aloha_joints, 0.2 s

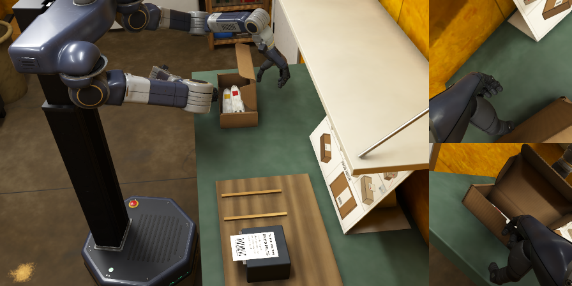R joints -23 70 -112 93 15 -86 111, 322 194 870, 25 11 -96, 88 40 27, 41, tips 15 8 117, 15 85 118, 6 43 74, -10 41 66, -21 39 60. L joints 40 66 -67 82 50 -90 35, 560 225 960, -28 -2 -96, -96 -8 28, 65, tips 15 -7 125, 21 -87 126, 4 -87 126, -13 -87 121, -28 -90 109. Torso joints 606. Base. Camera 574 -1123 1870, -13 73 -67, 99 13 -5
[0.706, 1.153, -1.176, 1.425, 0.864, -1.573, 0.608, 0.68, 0.015, -0.007, 0.125, 0.021, -0.087, 0.126, 0.004, -0.087, 0.126, -0.013, -0.087, 0.121, -0.028, -0.090, 0.109, -0.401, 1.225, -1.956, 1.628, 0.270, -1.497, 1.943, 0.43, 0.015, 0.008, 0.117, 0.015, 0.085, 0.118, 0.006, 0.043, 0.074, -0.010, 0.041, 0.066, -0.021, 0.039, 0.060, 0.606, 0.000, 0.000, 0.000]

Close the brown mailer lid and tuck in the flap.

[0.731, 1.147, -1.171, 1.457, 0.852, -1.601, 0.653, 0.68, 0.015, -0.007, 0.125, 0.021, -0.087, 0.126, 0.004, -0.087, 0.126, -0.012, -0.087, 0.121, -0.027, -0.090, 0.109, -0.402, 1.225, -1.955, 1.628, 0.270, -1.497, 1.943, 0.43, 0.015, 0.009, 0.116, 0.015, 0.085, 0.118, 0.006, 0.043, 0.074, -0.010, 0.041, 0.066, -0.021, 0.039, 0.060, 0.606, 0.000, 0.000, 0.000]
